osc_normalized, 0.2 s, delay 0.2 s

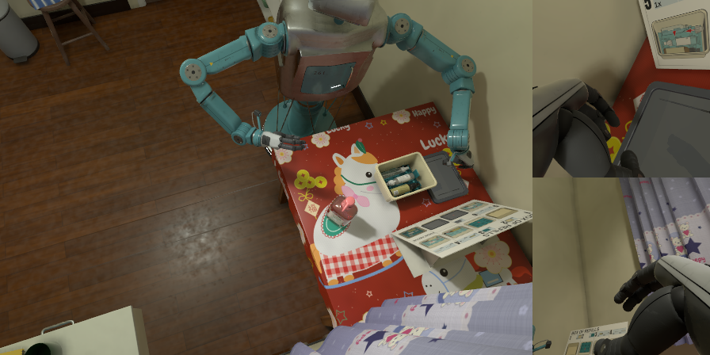R 452 -176 976, 7 98 -17, 73 6 68, 49, tips 15 15 124, 21 78 125, 4 78 125. L 548 499 769, -7 -6 -100, -31 -95 8, 21, tips 17 -22 106, 17 -72 107, 6 -44 74. Base. Camera 1013 -406 2061, -37 8 -93, 14 99 3

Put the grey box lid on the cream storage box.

[0.000, 0.000, 0.000, 0.000, 0.000, 0.000, -0.01, 0.000, 0.000, 0.000, 0.000, 0.000, 0.000, 0.000, 0.000, 0.000, -0.026, 0.144, -0.123, 0.066, -0.038, 0.208, 0.55, 0.000, 0.000, 0.000, 0.000, 0.000, 0.000, 0.000, 0.000, 0.000, 0.000, 0.000, 0.000]
